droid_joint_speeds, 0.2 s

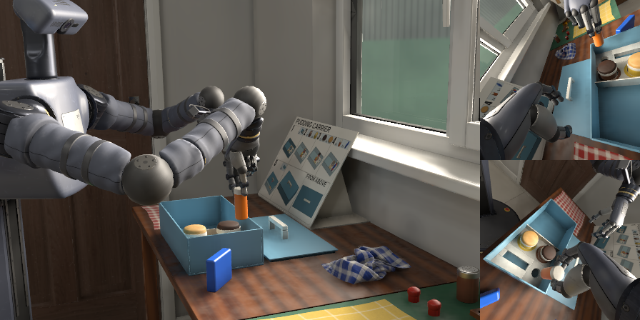R joints 72 23 -57 86 92 -94 -54, 523 -46 177, 12 -12 -99, -37 92 -16, 24, tips 15 26 124, 24 66 126, 7 65 125, -10 42 56, -22 42 51. L joints 55 61 -45 119 72 -73 15, 500 220 168, 0 0 -100, -82 57 0, 53, tips 15 -13 124, 24 -80 125, 6 -81 126, -10 -40 66, -21 -39 60. Torso joints 614. Base. Camera 614 -1390 508, -7 98 -19, 100 6 -3

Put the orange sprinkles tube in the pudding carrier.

[-0.18, -0.01, -0.10, -0.01, -0.15, 0.13, -0.08, 0.90, 0.000, 0.000, 0.000, 0.000, 0.000, 0.000, 0.000, 0.000, 0.000, 0.000, 0.000, 0.000, 0.000, 0.000, 0.000, 0.00, 0.00, 0.00, -0.01, 0.00, 0.00, 0.00, 0.45, 0.000, 0.000, 0.000, 0.000, 0.000, 0.000, 0.000, 0.000, 0.000, 0.000, 0.000, 0.000, 0.000, 0.000, 0.000, 0.000, 0.000, 0.000, 0.00]
